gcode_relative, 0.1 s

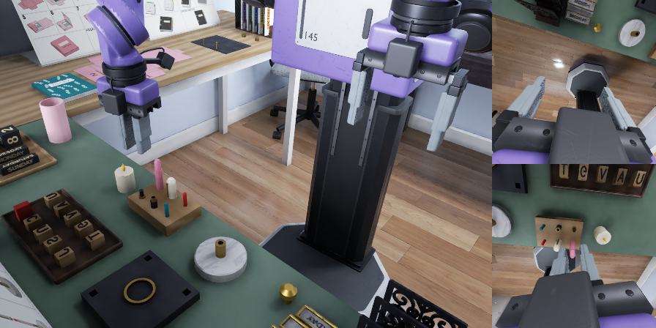R 540 -171 149, -1 0 -100, 20 -98 0, 23. L 443 242 290, 0 0 -100, 0 -100 0, 94. Base. Camera 925 370 528, -67 -50 -55, -61 79 3

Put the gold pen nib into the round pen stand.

G4 P0
